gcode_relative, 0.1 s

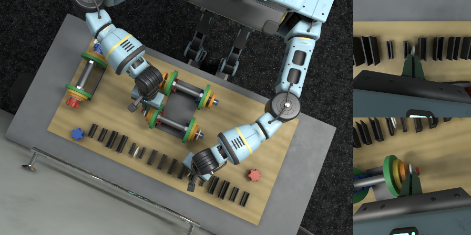R 569 -143 109, 34 0 -94, 0 -100 0, 4. L 721 120 64, 26 -6 -96, -24 -97 0, 4. Base. Camera 664 36 1160, -10 -5 -99, -40 92 -1

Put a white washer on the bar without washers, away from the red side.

T1 G91 G1 X0.0 Y0.1 Z1.0 A0.0 B0.0 C0.0 S18.6
T2 G91 G1 X0.9 Y0.0 Z0.8 A-0.1 B-0.1 C0.0 S0.0
